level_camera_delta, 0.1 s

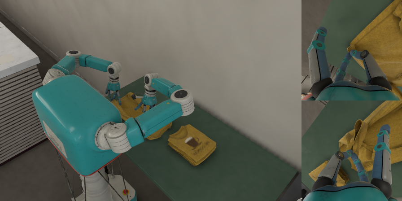R -30 1010 1007, -15 95 -28, 59 31 75, 0, tips 0 -5 124, 82 0 120, 0 5 122, -76 0 122. L -253 1075 1226, -13 98 -13, 73 18 66, 0, tips 0 4 122, 75 0 122, 0 -8 126, -75 0 122. Base. Camera 1929, -1 67 74, 100 1 0

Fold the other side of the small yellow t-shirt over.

R515507514503490500501t500527478i503500498m500466470r500500500 L506503504498500502500t500477481i500500500m500539464r500500500 B500500500
